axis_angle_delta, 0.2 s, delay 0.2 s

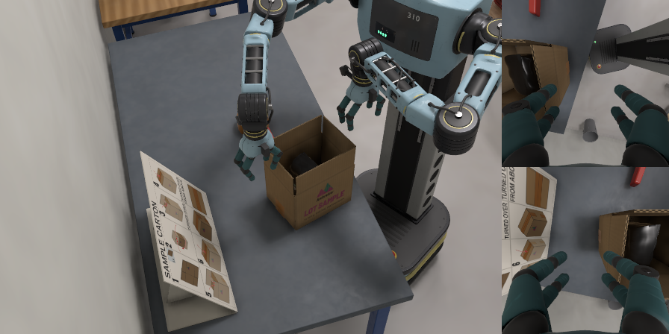R 592 -88 1048, 0 0 -100, -97 25 0, 50, tips 19 -33 131, 19 33 131, -19 32 131, -19 -33 131. L 270 -1 1049, -1 1 -100, -97 23 1, 79, tips 18 48 131, 19 -48 131, -19 -48 131, -19 48 131. Base. Camera 1220 617 2192, -41 -49 -77, -70 71 -7

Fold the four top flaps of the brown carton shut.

right position: 0.0 0.2 0.0; rotation: -0.96 -0.25 0.10 0.1; gripper: 5.0; thumb: 0.0 0.0 0.0; index: 0.0 0.1 0.0; middle: 0.0 0.1 0.0; ring: 0.0 0.0 0.0
left position: 0.0 -0.3 0.0; rotation: -0.29 -0.57 -0.77 1.0; gripper: 8.0; thumb: 0.0 0.0 0.0; index: 0.0 0.0 0.0; middle: 0.0 0.0 0.0; ring: 0.0 0.1 0.0
base: 0.0 0.0 0.0
